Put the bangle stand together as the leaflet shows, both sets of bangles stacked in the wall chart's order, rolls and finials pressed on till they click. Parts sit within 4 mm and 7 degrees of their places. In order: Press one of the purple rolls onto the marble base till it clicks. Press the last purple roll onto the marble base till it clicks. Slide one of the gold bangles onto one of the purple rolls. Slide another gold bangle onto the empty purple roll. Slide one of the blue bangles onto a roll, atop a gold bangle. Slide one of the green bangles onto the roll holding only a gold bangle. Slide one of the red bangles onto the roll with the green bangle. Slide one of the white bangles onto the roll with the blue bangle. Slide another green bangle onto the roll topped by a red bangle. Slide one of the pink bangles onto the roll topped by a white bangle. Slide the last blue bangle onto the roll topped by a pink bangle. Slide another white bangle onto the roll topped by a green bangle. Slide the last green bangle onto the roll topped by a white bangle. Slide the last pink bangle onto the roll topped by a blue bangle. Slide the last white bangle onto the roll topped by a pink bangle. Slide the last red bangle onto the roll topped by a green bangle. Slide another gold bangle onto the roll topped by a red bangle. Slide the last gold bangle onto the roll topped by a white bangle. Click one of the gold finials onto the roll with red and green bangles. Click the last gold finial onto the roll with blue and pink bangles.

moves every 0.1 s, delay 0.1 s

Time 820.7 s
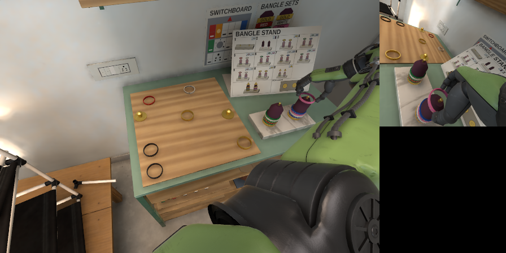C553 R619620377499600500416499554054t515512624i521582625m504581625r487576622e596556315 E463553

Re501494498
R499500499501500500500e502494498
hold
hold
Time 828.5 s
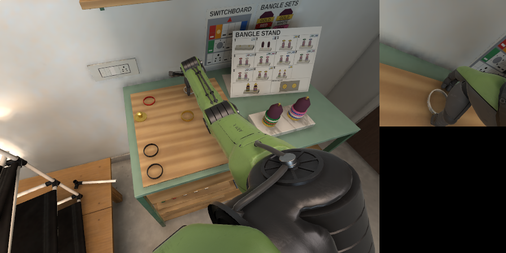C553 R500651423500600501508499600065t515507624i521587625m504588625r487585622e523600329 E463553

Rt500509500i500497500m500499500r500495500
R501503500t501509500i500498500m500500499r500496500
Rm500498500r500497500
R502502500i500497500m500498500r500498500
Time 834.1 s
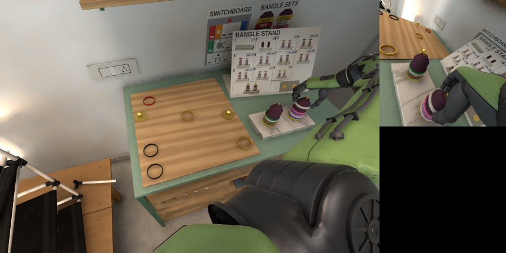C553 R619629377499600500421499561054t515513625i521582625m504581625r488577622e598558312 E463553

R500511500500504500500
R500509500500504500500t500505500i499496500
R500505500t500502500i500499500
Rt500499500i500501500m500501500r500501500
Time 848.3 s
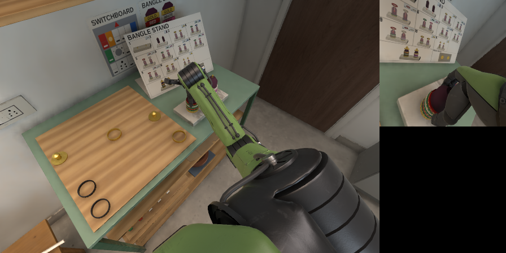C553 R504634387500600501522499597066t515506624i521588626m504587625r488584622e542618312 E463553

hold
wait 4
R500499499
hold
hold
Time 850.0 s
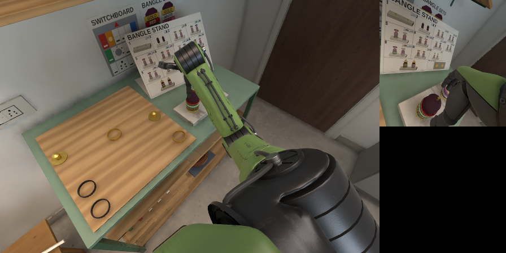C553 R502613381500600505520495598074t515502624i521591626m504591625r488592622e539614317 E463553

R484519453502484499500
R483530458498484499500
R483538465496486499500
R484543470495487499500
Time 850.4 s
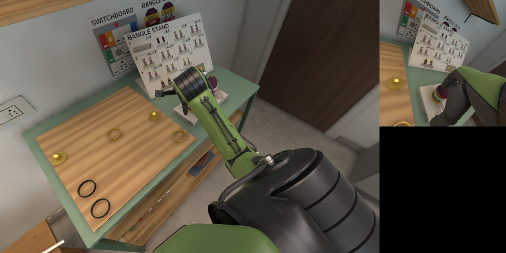C553 R495619362500600508496492600074t515502624i521591626m504591625r488592622e541624304 E463553

R487544476495489500500
R490541481496491500500
R493532488498493500500
R496522495499496500500
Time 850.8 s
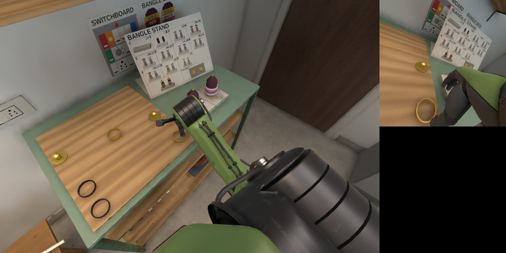C553 R490637351500600502480498598074t515502624i521591626m504591625r488592622e542631287 E463553

R499512498
hold
hold
R499499500
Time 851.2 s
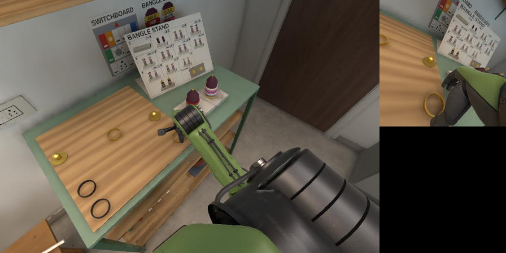C553 R490643350500600501476499597074t515502624i521591626m504591625r488592622e543633283 E463553

R499500500t500503500i500497500m500497500r500497500
R499506501500499500500t500505500i500498500m500499500
R500512501t500503500i500498500m500498500
R500515501500499500500t500505500i500498500m500498500
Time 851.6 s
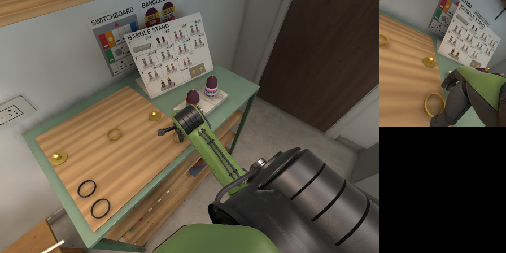C553 R489644350500600501476499597070t515505624i521589626m504590625r488590622e543633283 E463553

R500516501500499500500t500504500i500497500m500496500r500496500
R500515500500498500500t500505500i500489500m500489500r500489500
R500511500t500505500m500490500
R500506500t500505500i500496500m500495500r500495500
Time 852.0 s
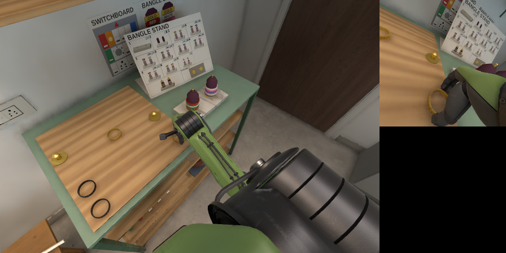C553 R489651350500600500474499596060t515509624i521584626m504584625r488584622e545633280 E463553

Rt500503500m500501500r500497500
Rt501507500i500498500m500500499
Rt502511500i500495500m500498500
R501502501
R501498501t502512499i500494499m500496499r500498500
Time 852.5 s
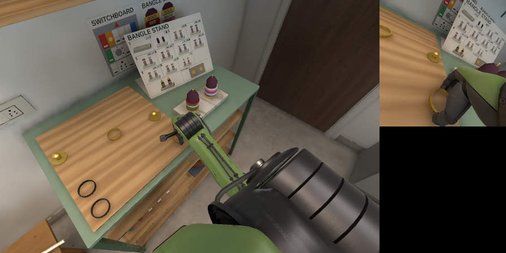C553 R489652350500600501473499596055t514511624i521581626m504581625r488577622e544633280 E463553

R501491502500501500500i499493499m500496499
R499479505501503501500
R498470508501504501500
R500462515501507501500
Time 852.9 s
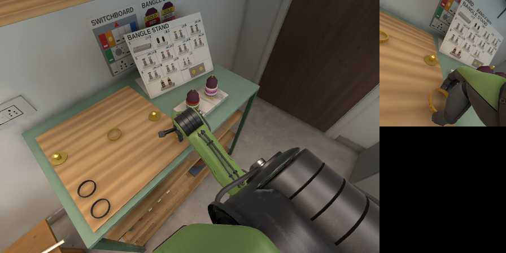C553 R489646351499600501476499597054t515512624i521581625m504581625r488575622e543633282 E463553

R504456522502511502500
R512453524503514502500
R519453522503515501500
R522456524503516500500
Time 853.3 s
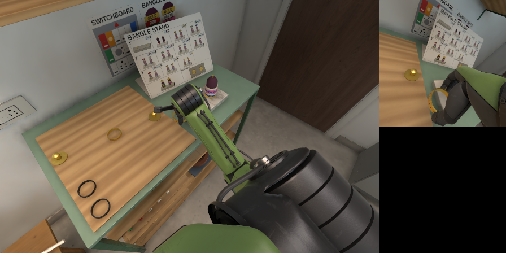C553 R492627360497600505493495600054t515512624i521581625m504581625r488575622e540628296 E463553

R522462529503516501500
R517474540500516501500
R513487548497514500500
R512503545495511499500
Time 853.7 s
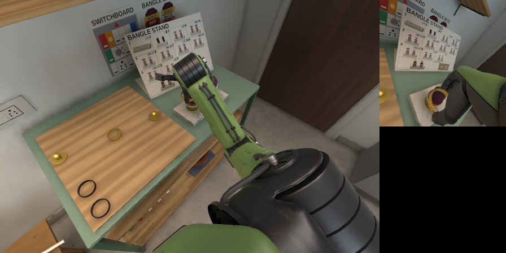C553 R499613375497600507517494598054t515512624i521581625m504581625r488575622e540618312 E463553

R513515535495508498500
R510519519497504498500
R504518506
R501512500
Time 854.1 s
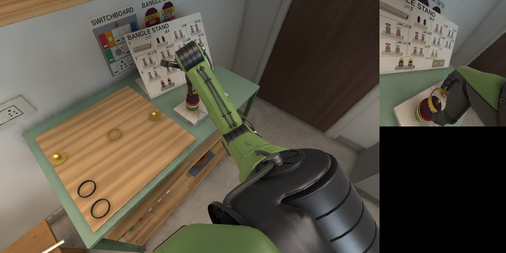C553 R504619387500600500527500596054t515512624i521581625m504581625r488575622e538612318 E463553

R500505499
Rt500510500
hold
hold
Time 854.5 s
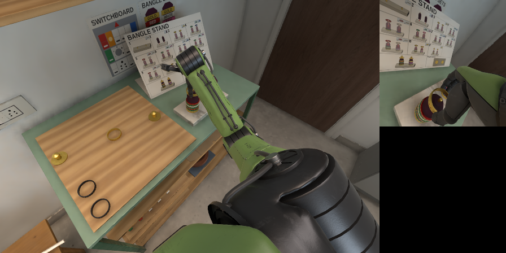C553 R504621387500600501526499596054t515511624i521581625m504581625r488575622e539614317 E463553

R499504500500499500500
R498508500
R499510500500499500500
R500509500
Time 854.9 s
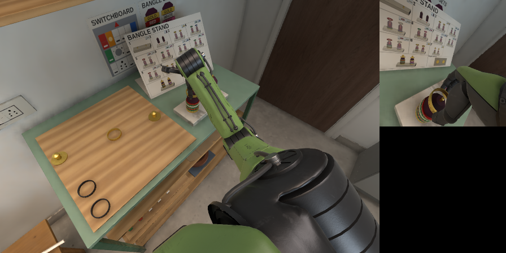C553 R503623387500600501525499597054t515511625i521581625m504581625r488575622e539614316 E463553

R500509500500499500500
R499508499
R499508499t499511499i500493500m501496500
R500509500500499500500
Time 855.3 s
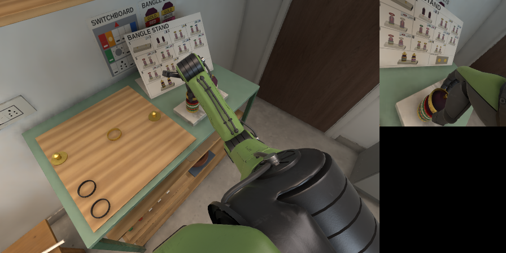C553 R503627387500600501524499597054t515511625i521581625m504581625r488575622e540616315 E463553

R500510500
R500510500500499500500t501508499i500495499m500497499
R500506500t501503500i500498500m500499500
Rt500499500i500501500m500501500r500501500
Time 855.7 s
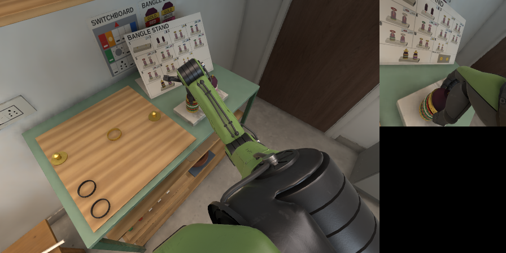C553 R504631387500600501523499597055t514511624i521581625m504581625r488575622e541617313 E463553

R500500500t500498500i500502500m500502500r500503500
Rt500497500i500503500m500503500r500504500
Rt500496500i500504500m500504500r500505500
Rt501493500i500508500m500508500r500514500
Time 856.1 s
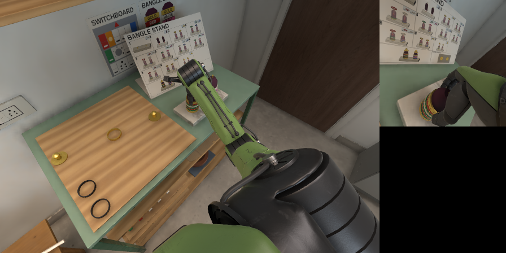C553 R504632387500600501523499597060t514508625i521584626m504584626r488579622e541617313 E463553

Rm500507500
hold
hold
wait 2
R500490500500501500500
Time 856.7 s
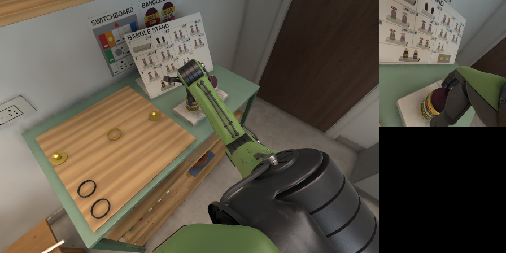C553 R504632387500600501523499597074t515502625i521591626m504591626r488592622e541617313 E463553

R500478500500502500500
R499464500500502500500
R497457500
R485469503501494500500
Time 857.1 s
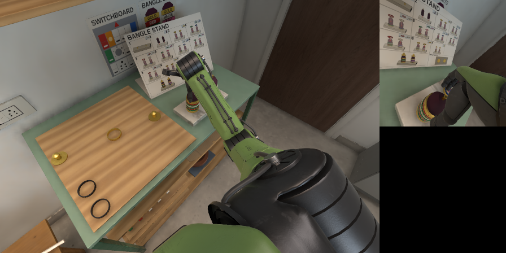C553 R503623387500600501525499597074t515502625i521591626m504591626r488592622e539614316 E463553

R472490505502487500500
R464511501502482500500
R462524494501481500500
R462532484500481500500
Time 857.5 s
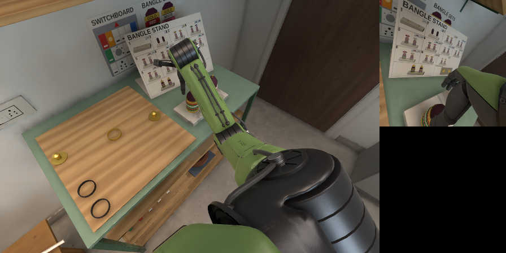C553 R493617389500600503509497600074t515502625i521591626m504591626r488592622e531613318 E463553

R463534478499482500500
R466534475499483500500
R470530476499485500500
R478523481499488500500
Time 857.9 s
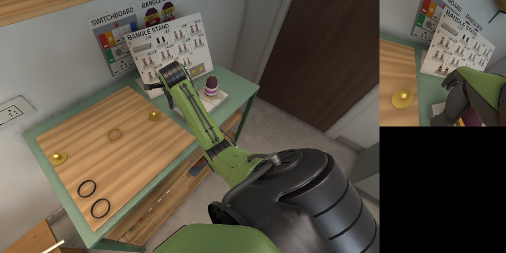C553 R478631380500600502482498598074t515502625i521591626m504591626r488592622e524621308 E463553

R485515488500492500500
R492508494
hold
hold
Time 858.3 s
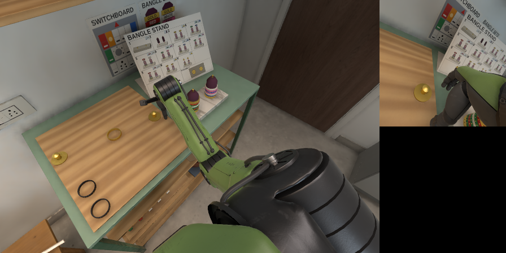C553 R471638375500600501469499595074t515502625i521591626m504591626r488592622e521625302 E463553

hold
B500500504
B500500516
B500500534
R498500499 B500500550
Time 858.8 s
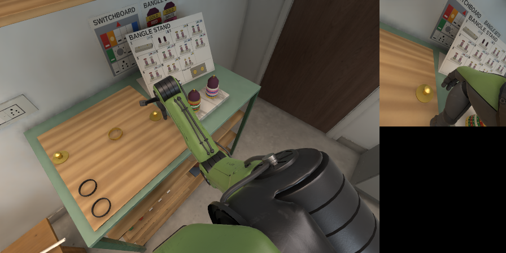C553 R471638375499600501469499595074t515502625i521591626m504591626r488592622e521625301 E463553

B500500561
R499499500 B500500566
R500499500500500500500 B500500566
B500500561
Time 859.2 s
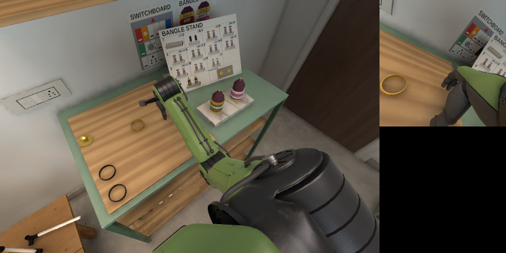C553 R471638374499600501469499595074t515502625i521591626m504591626r488592622e521625301 E463553

B500500551
B500500537
B500500519
R501500500
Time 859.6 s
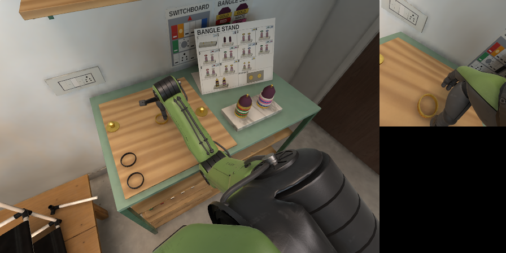C553 R471638374499600501469499595074t515502625i521591626m504591626r488592622e521625302 E463553

R502500500
R501500500500500500500
hold
hold
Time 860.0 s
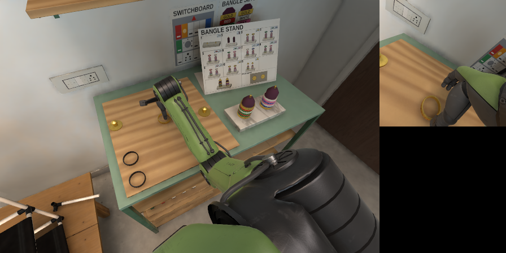C553 R471638374499600501469499595074t515502625i521591626m504591626r488592622e521625301 E463553

R500509500t500503500i500497500m500497500r500497500
R500518501t500504500i500499500m500499500
R500525501500499500500t500502500i500498500m500498500
R500527501t500503500r500495500
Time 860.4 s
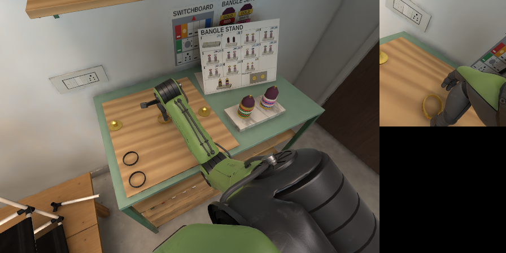C553 R471642375499600501469499595070t515504624i521589626m504590626r488590622e522626300 E463553

R500524500500499500500t500507500i500496500m500497500r500495500
R500517500500499500500i500494500m500493500r500494500
R500509500t501500500i500498500m500496500r500498500
Rt500505500i500498500r500497500
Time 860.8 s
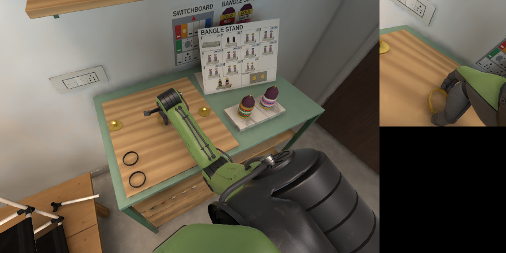C553 R471651375499600501468499595061t515510624i521585626m504586626r488584622e524627297 E463553

Rt501510500i500495500m500498500r500497500
Rt501511499m500497499
R501503500t501511499i500495499r500497500
R501498501t502512499i499495499m500497499
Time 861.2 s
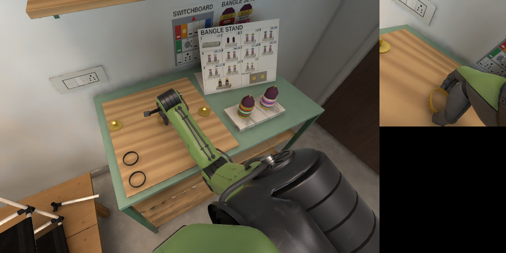C553 R471652375500600501467499595056t514511624i521582626m504582625r488580622e523627298 E463553

R502491501i499494499m500497500r500497500
R504478502502501500500
R508469502505501500500t500510499i500493500
R519471505510499499500
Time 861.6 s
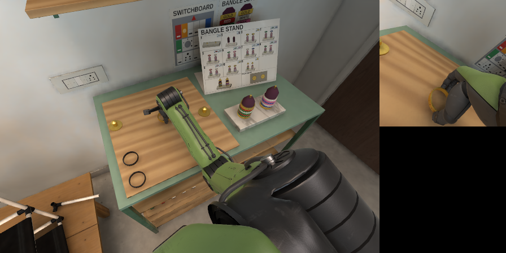C553 R472647375500600501468499595054t515513624i521583625m504582625r488577622e524627298 E463553

R530478508516498498500
R535486510518496497500
R536492510519495497500
R537496510518494496500
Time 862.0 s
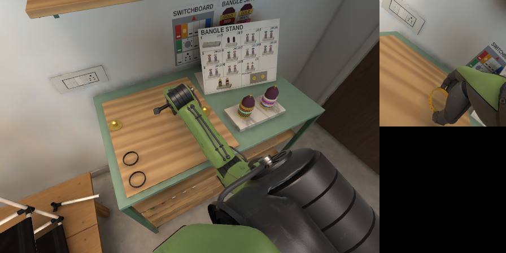C553 R483637379502598522465480592054t515513624i521583625m504582625r488577622e537627298 E463553

R539497511518494496500
R540496512517492495500
R541495514516491494500
R541494515514489493500
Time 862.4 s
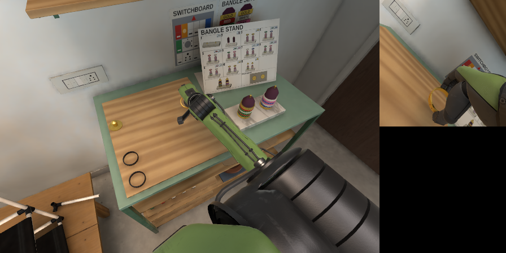C553 R500635385504588547454459579054t514513624i521583625m504582625r488577622e562622295 E463553

R542493517512488491500
R541491519509487490500
R540490521507486490500
R539489522504486490500
